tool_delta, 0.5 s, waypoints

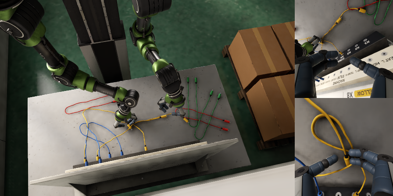R -116 1299 361, 11 97 -19, 88 -1 47, 23, tips 0 -21 129, 12 19 129, -12 20 130. L 107 1053 353, -15 97 -21, 83 0 -56, 25, tips 0 22 129, 12 -20 130, -12 -20 130. Base. Camera 2153, 0 93 38, 100 0 0

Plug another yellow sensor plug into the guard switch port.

R503499502501500500492t500505500i500497502m500496500 L500500500500500500499t500501500i500499500m500500500 B500500500
